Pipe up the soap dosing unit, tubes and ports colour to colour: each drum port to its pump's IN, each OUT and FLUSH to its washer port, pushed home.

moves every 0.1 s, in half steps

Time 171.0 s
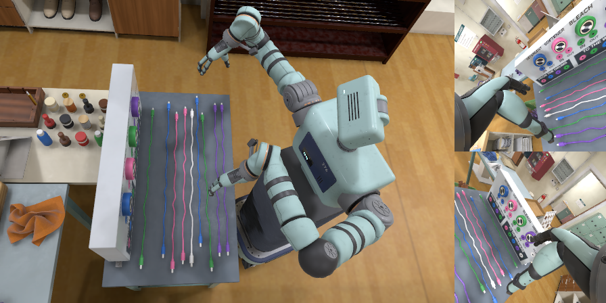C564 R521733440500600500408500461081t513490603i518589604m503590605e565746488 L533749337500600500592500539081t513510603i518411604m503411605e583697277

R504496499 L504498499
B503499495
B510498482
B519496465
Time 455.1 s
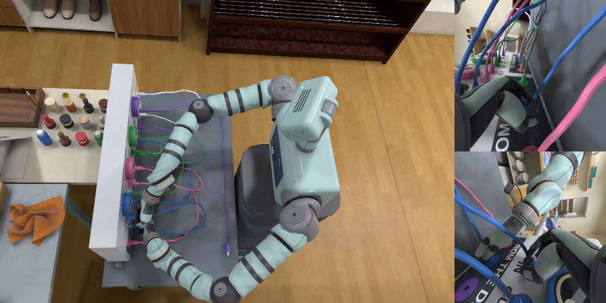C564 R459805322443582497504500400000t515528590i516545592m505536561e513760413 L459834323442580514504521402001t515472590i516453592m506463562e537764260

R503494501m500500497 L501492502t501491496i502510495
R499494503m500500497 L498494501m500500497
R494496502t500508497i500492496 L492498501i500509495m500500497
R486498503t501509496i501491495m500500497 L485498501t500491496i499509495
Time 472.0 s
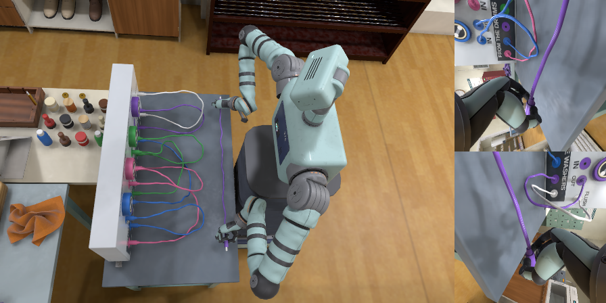C564 R535832473494575565400500491005t515526590i515550591m506537553e560759510 L542832308502576435600500503005t515474590i515450592m506463553e567774267

R442436523t501506498i501495497 L442432523500504500500t500494498i501506497m500499499e472488506
R440438524t500507497i501493496 L440434524t500493497i501507496e474494509
R442438521500498500500t500506498i501495497 L440436522500504500500t500494498i501506497e472496512
R442434517500494500500t500505498i501496498 L441434519500508500500t501495498e463480509
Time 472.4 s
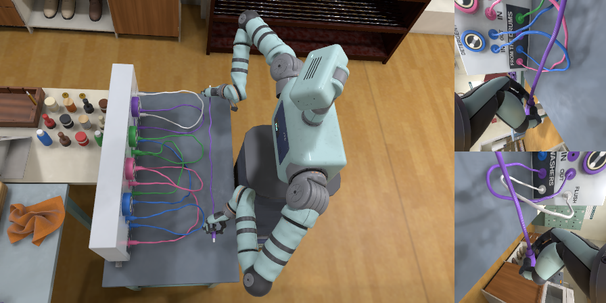C564 R521819478494576565400500491005t514527590i515550591m506538553e557743513 L528818314501576435600499500005t514473590i515450591m506462552e561772269

R445434511501492502500t501504499 L443436514501512502500i501505498
R444434505501486502500 L441438508501518502500
R444434497498480501500 L440440505503522501500
R444432492497478499500 L442440504502524499500
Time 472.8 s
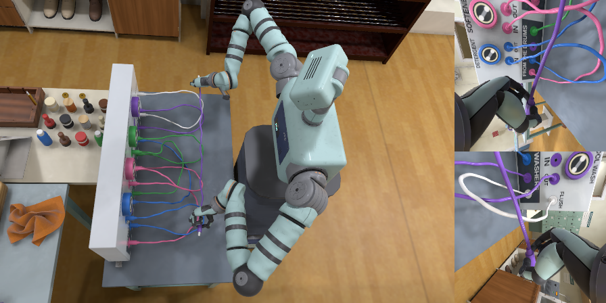C564 R508805479487576564402500480005t515526590i515550591m506538553e559730515 L514804316492577436599500488005t515473590i515450592m506462552e551758268

R447432489497476499500 L442440504502524499500i501506497
R447432487498476501500 L438448499504526501500
R447436483498474501500 L439460496504528501500
R456450471498470501500 L451478494502532499500t500493497i501507496
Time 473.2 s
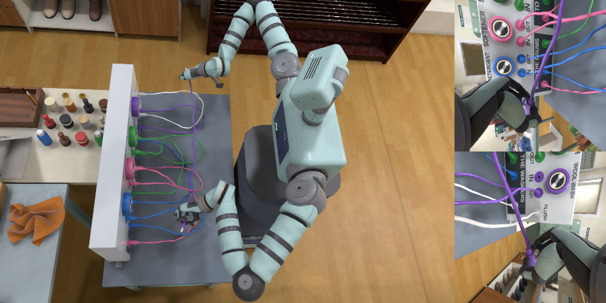C564 R496792477478577560406500465005t515526590i515550591m506538553e562721515 L502794317482578440596500471005t515473590i515450592m506462552e550744264

R467466461497468499500t500505498i501495498 L468498493502536499500t501492497i502508496
R475480454497466499500t500504498i500496498 L475510490502536499500t501491496i502509495
R481490447498464501500e482494492 L479518488502536499500t501490496i502510495
R484494444497464499500e480498492 L479524488504536499500t501489495i502511494
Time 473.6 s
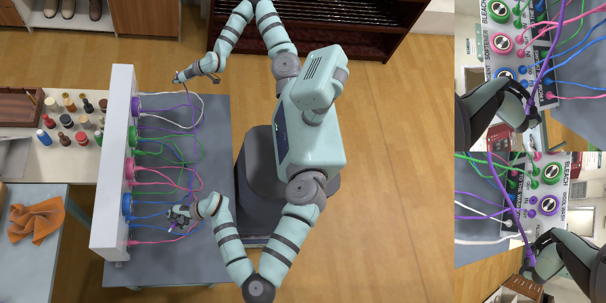C564 R489786468464578552418501442005t515526590i515550591m506538553e560719514 L493794316467578447585499447004t515473590i516450591m506462552e556739260

R485494442497464499500t500506498i501494497e477506489 L478528487503536497500
R485496442497466499500t500507497 L478528485501538497500i500511494
R485496442499466498500t501508497i502492496 L478528487502538499500
R483496442499464498500t501507498i501493497 L476526487504536499500
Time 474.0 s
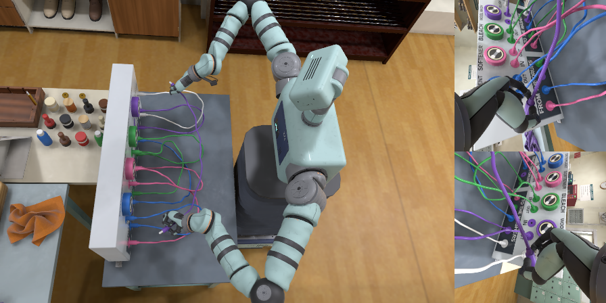C564 R484786453452579538439501421004t514527590i515550591m506538553e554720512 L486801313454579460564499423004t514472590i516450592m506462552e561736257

R483496442497464499500t501505498i501494497 L476526487504536499500
R484496444497464499500t501507498 L477526489502536499500
R484496444497464499500t501505498 L478526491501536497500
R483500447497464499500t500504499i501496498 L479526495503538497500t502491496i502510494
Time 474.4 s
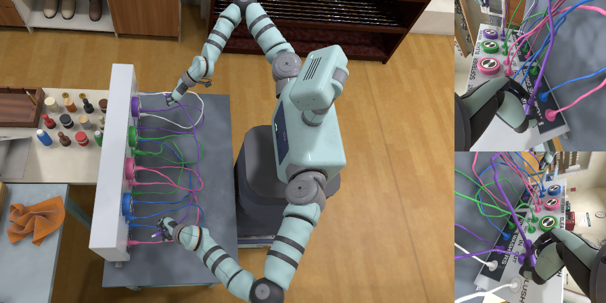C564 R480785441445580525460501408005t514527590i515550591m506538553e548720508 L481807311447580473544499410004t514473590i515450592m506462552e559734258

R481506452497466499500 L478524499504536499500t502490496i502511494
R479514459499470498500 L476528511502530499500t502491496i502510494
R477520466499476498500 L475532524499526498500t501490496i502511494
R475524471499482498500 L476536540499520498500t501491496i502510494
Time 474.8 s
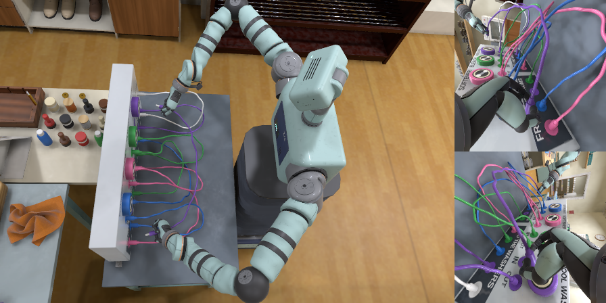C564 R474789429442581509485500401005t514526590i515550591m506538553e539720502 L474815313443581490517500402004t515473590i515450592m506462552e547729265

R474528475500484500500 L480536556499514498500t501492497i502509495
R475530479500486500500 L482536564501512497500t501491496i502510494
R477532483499488498500 L482534564502512499500t500488495i502512494
R475534483499488498500t501505498 L482534557500508500500
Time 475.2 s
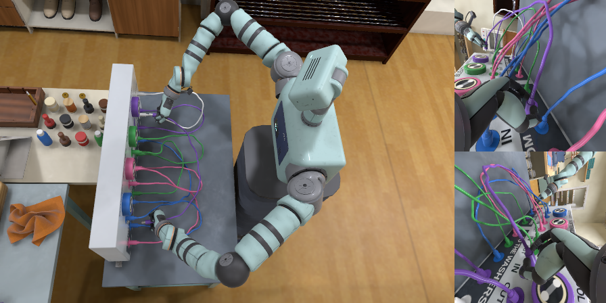C564 R467796424442581502496500400005t514526590i515550591m506538553e531720494 L469824326443582497507501400004t515473590i515451592m506462552e536735275

R473532484500488500500 L482532551500504500500
R473526489500490500500 L482528545
R471520491500494500500t501506498i501494497 L481526541498500501500
R473512495t501507497i501493496 L475522532
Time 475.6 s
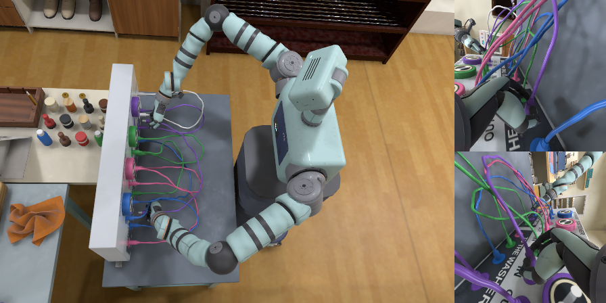C564 R460803421442582498504500400005t514527590i515550591m506538553e522715480 L464831336443582498505501400004t514473590i515451592m506462552e531742283

R478506499t500504499i500496498 L474516522
R487500500500500500500 L484506514
Ri501496498 L496498508498500501500
L501496502
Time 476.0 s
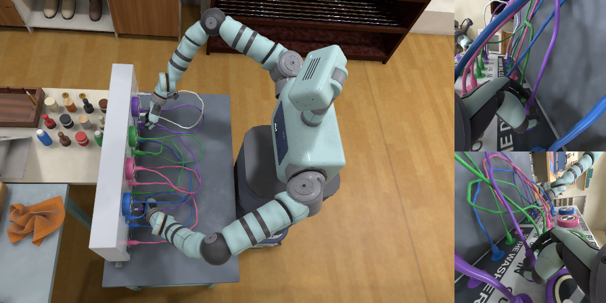C564 R457804420442582498504500400005t514526590i515550591m506538553e519714475 L460834339443582498504501400004t514473590i515451592m506462552e527744289

hold
hold
hold
R503500501
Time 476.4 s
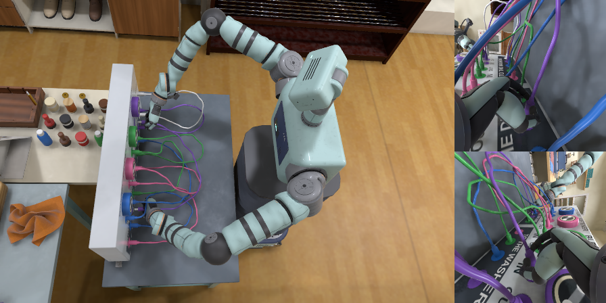C564 R457804420442582498504500400005t514526590i515550591m506538553e519714476 L460834339443582498504501400004t514473590i515451592m506462552e527745289

R504500501
L503496501
hold
hold
R503498501
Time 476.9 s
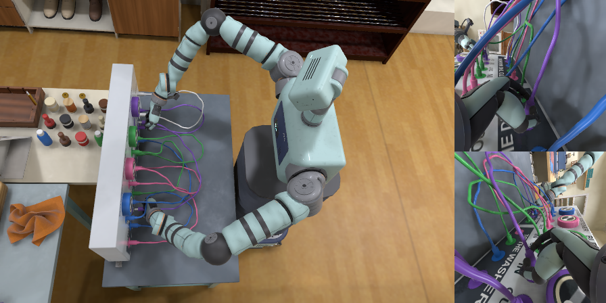C564 R457804420442582498504500400005t514526590i515550591m506538553e519715476 L460834339443582498504501400004t514473590i515451592m506462552e528744289

R498502501 L499500503
R489506498 L495502504
R483506495 L491502503
R487502498 L490500501
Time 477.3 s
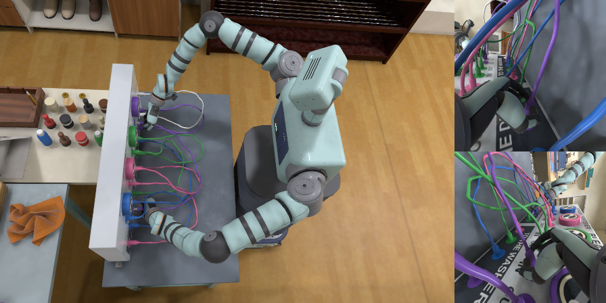C564 R455806420442582498504500400005t514526590i515550591m506538553e518715473 L459834340443582498504501400004t514473590i515451592m506462552e527745290

R489498500 L489498500
R491496499e496504489 L489498500
R494496500e496508495 L491498499
L496496499
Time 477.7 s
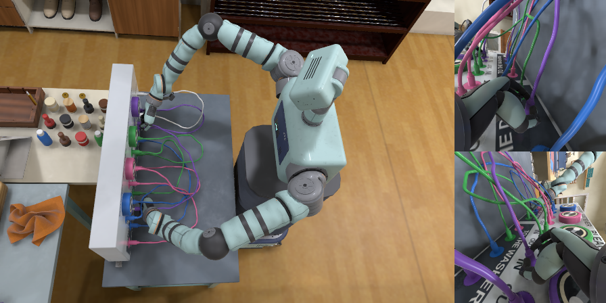C564 R452806420442582498504500400005t514526590i515550591m506538553e517716471 L457834340442581497505500400004t514473590i515451592m506462552e526745292

R498500501t501505498
Rt501504498
Rt500505498 L499498498
R500496500t500506497i501495497
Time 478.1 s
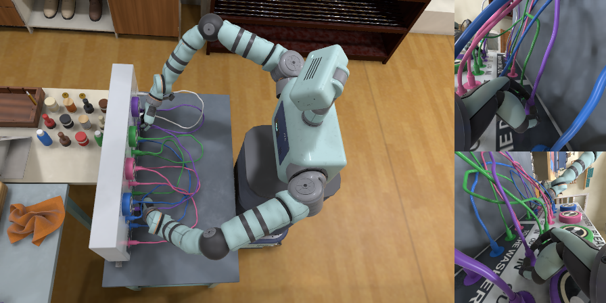C564 R452806420442582498504500400005t515527590i516550591m506538553e517716471 L457834340442581497505500400004t515473590i515451592m506462552e526746292

R498494501t500507497i501493497
R498492501t500508496i501492496 L497496499
R496492499t500509496 L495496498
R494494500t501510496i502490495 L492496496
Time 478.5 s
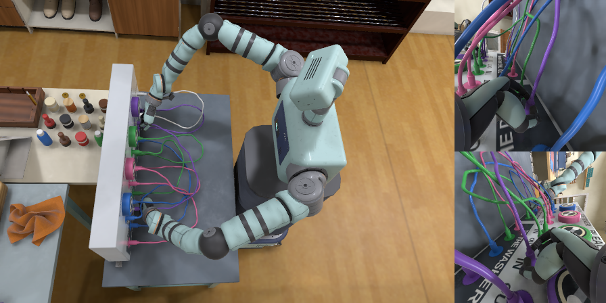C564 R452805420442582498504500400004t515527589i515550591m506538553e517715470 L457834340442581497505500400004t515473590i515451592m506462552e526745293

R491496499e497502492 L490496497
R491500499e497510497 L490500497
R492500501 L490500497
R492498503 L494500500
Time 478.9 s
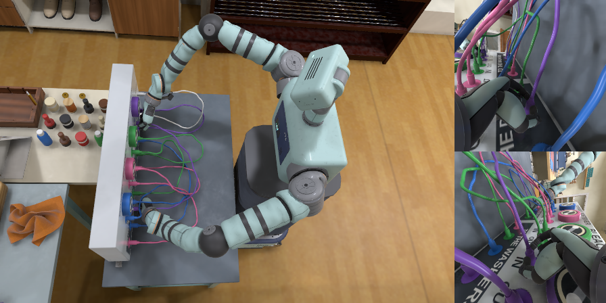C564 R451805420442582498504500400004t516527589i517550591m506538553e517716470 L456834340442581497505500400004t515473590i515451592m506462552e525746294

L493498498
R495498498 L495496498
hold
R496498499
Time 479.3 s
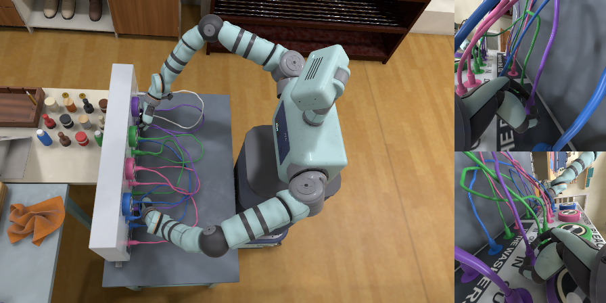C564 R451805420442582498504500400004t516528589i517550591m506538553e516716470 L455834340441581497505500400004t515473590i515451592m506462552e525746294

hold
hold
R500498500t500507497i500493496 L499498498
R504498499t500502499i500498499 L503498497t500493497i501507496m500501503
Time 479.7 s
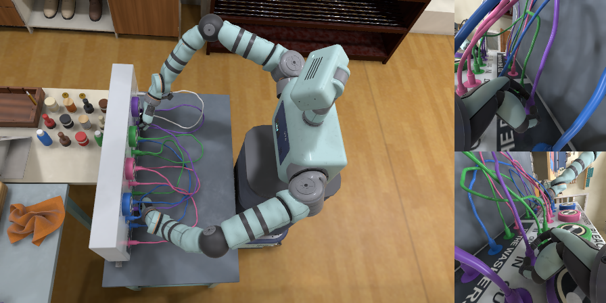C564 R451805420442582498504500400004t515527589i517550591m506538553e517716470 L456834340441581497505500400004t515473590i515451592m506462552e525746293

R506498500t500499500i500501500 L506498498t500500499i500498499m500502506
R509496501t500499500 L506496498t499505501i499493500m500503507
R515496501t500498500i500501500 L512496498t499505501i499493500m499501506
R522496503t500497500i500502500 L516494498t499505501i499494500m499499505
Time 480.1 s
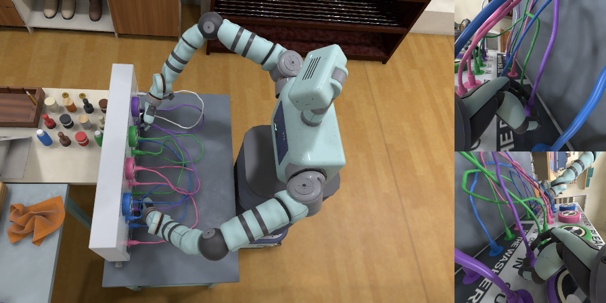C564 R453805420442582498504500400007t515525590i517552591m506538553e518716472 L457834339442581497505500400010t514477591i514444592m505465560e526745292

R522494503t500496501i500503500 L516492496t500502500i500498500
R518494502t500498500 L515494499
R511496500i499503500m500499504
Rt499500500i498502500m500500505
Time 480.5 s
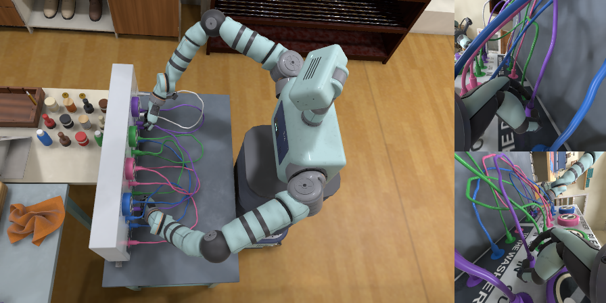C564 R455804420442582498504500400011t515522590i516555591m506537554e519716476 L459834339442582497505500400013t514479591i514443592m505463562e527745290

Rm500500505
Rm500500505
Rm500499504 L504496499
Rm500499503
Rm500500502 L504496499
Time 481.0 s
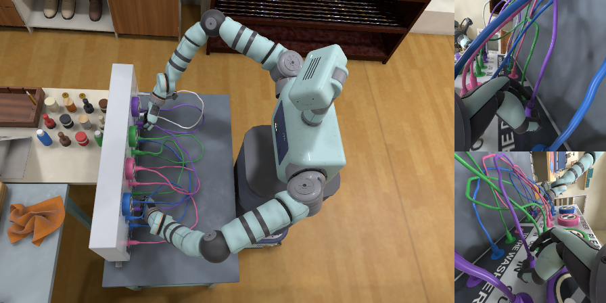C564 R455805420442582498504500400011t514522590i515556591m506536561e519716476 L459834339443582497505500400013t514479591i514443592m505463563e527744290

R503496501
hold
L504496501
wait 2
Lt500499500i500501500
Rt500505500i500495500 L502498499t500495500i500505500
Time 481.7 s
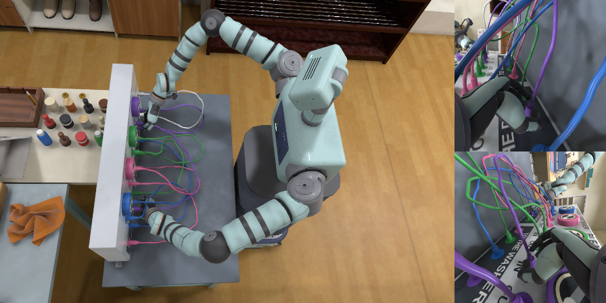C564 R455804420442582498504500400012t514522590i515556591m506537562e519716476 L459833339443582497505500400013t514479591i514443592m505463563e527744290

R501498497 L500498500
Lt501496500i501505500
Ri500495500 Li501505500
Li501505500
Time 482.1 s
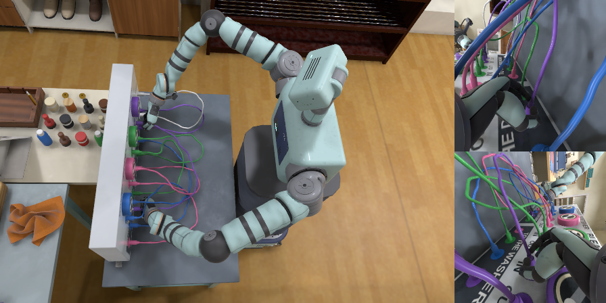C564 R455805420442582498504500400005t514527590i515552591m506537562e519716476 L459834339443582497505500400006t514474591i515448592m505463562e527744290

Rt500501500i500495500 Lt500498500i500505500
Rt500502500i500499500 Lt500498500i501506500
Rt500503500i500501500 Lt500497500i500502500
Rt500504500 Lt500496500i500500499
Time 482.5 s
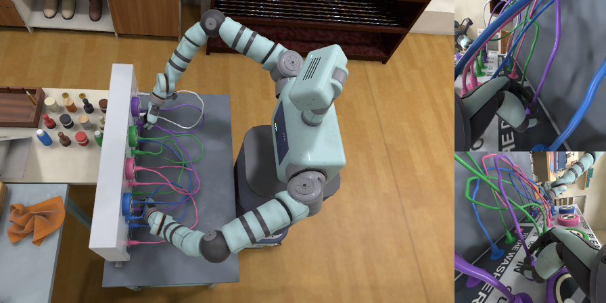C564 R455805420442582498504500400001t514529590i515549592m506537562e519716476 L459833339443582497505500400001t515472591i516453593m505463562e527744290

Rt500504500 Lt500499499i500503498
R502496499t500500499i500498499 Lt500496497i501508496m500500498
R502494499t501503498i501494497m500500499 L502496499t501493495i502511494m500500497
R497496499t501506496i502491495m500500497 L497496499t501491495i502511494
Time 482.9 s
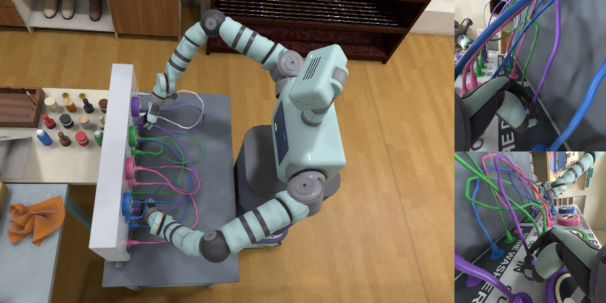C564 R455804420442582498504500400000t514530590i515549592m506537562e519716476 L459833339443582497505500400001t515472591i515453592m505463561e527744290

R491498499t501508496i502491495 L491498499m500500497
R485498499m500500497 L487498498
R481498500m500500497 L480498499m500500497
R478500499 L478500497
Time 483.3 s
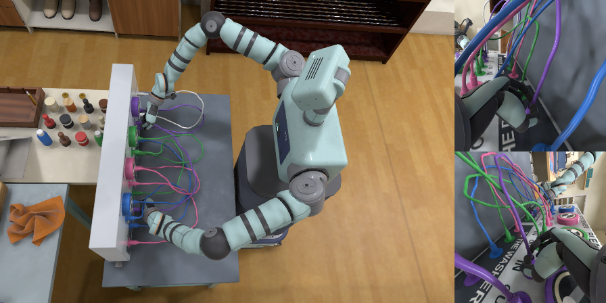C564 R454804420442582497504500400000t516531590i516548591m506537558e518716473 L458833339443582497505500400000t516472590i518454592m505463558e526744292

R477502500m500500497 L475500494m501500497
R475502501 L473500495
R473504501 L471502497
R474504503m500500498 L471502497m500500498
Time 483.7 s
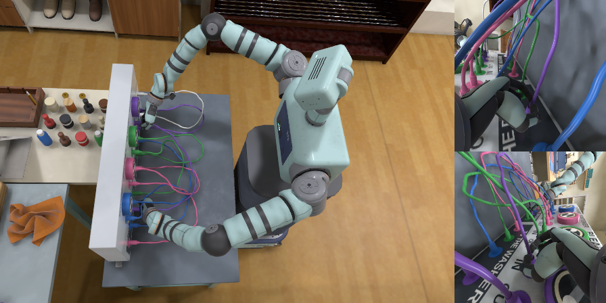C564 R453804420442581497505500400000t517531589i517548590m506537555e517716470 L457833339442581497505500400000t517471590i518454591m506463555e525745295

R478502504
R480498503 L479498495
R479498501m500501498
hold
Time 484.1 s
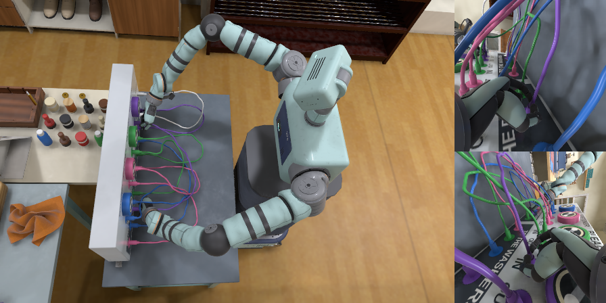C564 R452805420442582497505500400000t517531589i517548590m506537554e517716470 L456833339442581497505500400000t517472590i518454591m506463553e525745295

hold
R494498500t499505498i500494498m500500501 L492500494t498493498i499508496m500499500
R504496501t498494504i499505502m500499504 L505498496t497503500i498499499m500500503
R506496500t497482504i498519503m500498507 L508498497t497513501i496484500m500500508
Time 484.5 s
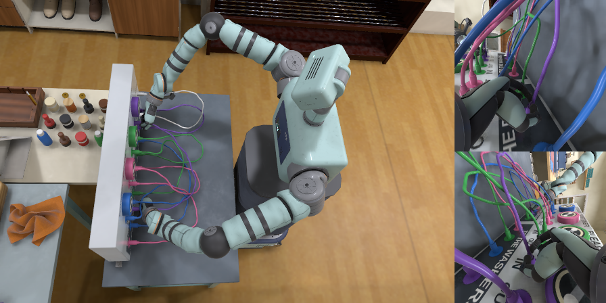C564 R453804420442581498504500400000t516531590i516548591m506538553e518716472 L456833339442581497505500400001t516471590i518454592m506463553e526745292

Rt497479504i496523503m500500506 Lt497516502i496479500
R508494499t498482501i497520502m500500505 L506492500t497514501i496478500m500500505
R513490500i498509500m500500504 L511490500i498490499m500500503
R519484500 L517484500i499498499
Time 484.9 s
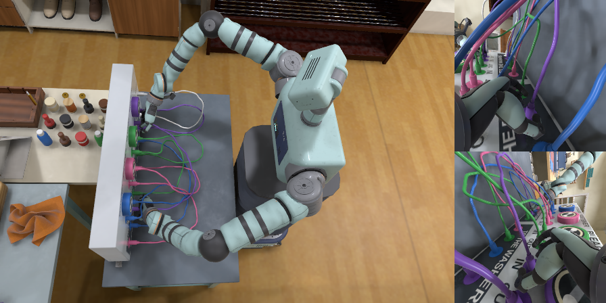C564 R453804420442582498504500400033t513509594i513572594m506537561e518715474 L457833339442581497505500400028t512487591i513431591m506463562e526744290

R524476502 L525476498t500502499i500501500
R530472506 L533472480
R536468512 L540470458
R541464513 L542468447
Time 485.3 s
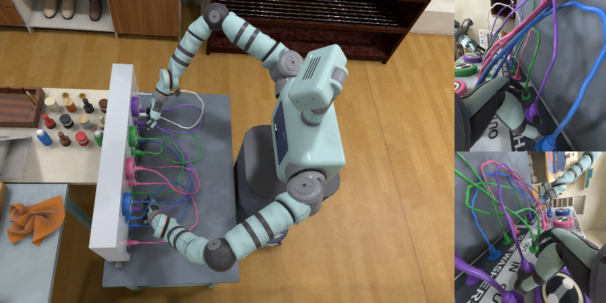C564 R459798422442582498504500400035t513507594i512572594m506536562e523711481 L464828334443582497505500400029t513489590i513432591m506463563e531739282

R541464515 L540466441
R540466516 L536462434
R540466516 L532460429
R538468518 L529462428
